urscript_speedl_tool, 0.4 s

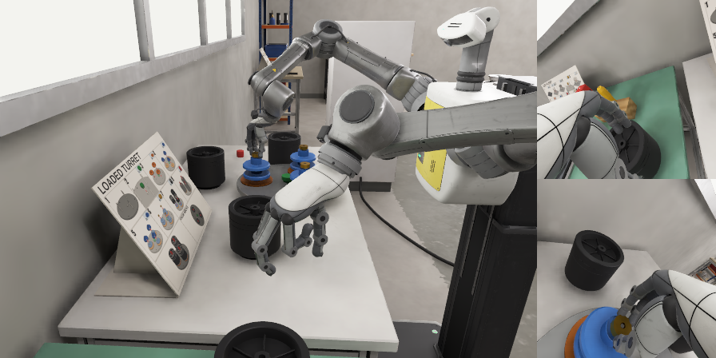R -40 418 1267, 0 100 0, -54 0 84, 22, tips 15 30 134, 26 70 135, 6 67 134, -11 45 62. L 37 333 507, 0 100 0, 88 0 48, 71, tips 12 -8 134, 26 -94 135, 7 -94 136, -11 -44 71. Base. Camera 568, 0 38 93, 100 0 0

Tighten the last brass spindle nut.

speedl(in_tool([0.002, -0.002, 0.000, 0.00, -0.01, 0.64]), a=5) # right
rq_move(238) # right
set_thumb([0.000, -0.002, 0.000]) # right
set_index([0.000, 0.000, 0.000]) # right
set_middle([0.000, 0.001, 0.002]) # right
set_ring([0.000, 0.001, -0.003]) # right
speedl(in_tool([0.000, 0.000, 0.000, 0.00, 0.00, 0.00]), a=5) # left
rq_move(81) # left
set_thumb([0.000, 0.000, 0.000]) # left
set_index([0.000, 0.000, 0.000]) # left
set_middle([0.000, 0.000, 0.000]) # left
set_ring([0.000, 0.000, 0.000]) # left
set_base([0.000, 0.000, 0.000])
